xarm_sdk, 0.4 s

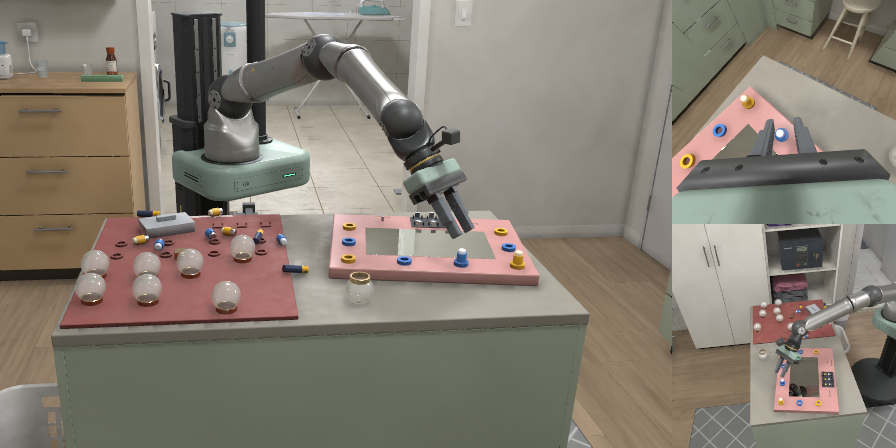R 878 -37 100, 63 11 -77, 12 -99 -5, 27. Base. Camera 1679 -988 563, -72 60 -35, 63 78 3
arm.set_servo_cartesian([878.2, -36.6, 100.0, -176.5, -39.9, 4.5])
arm.set_gripper_position(209)
base.move(0.0, 0.0, 0.0)

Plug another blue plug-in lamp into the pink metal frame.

arm.set_servo_cartesian([804.5, -104.0, 107.7, -174.8, -19.9, -0.7])
arm.set_gripper_position(233)
base.move(0.0, 0.1, 0.0)
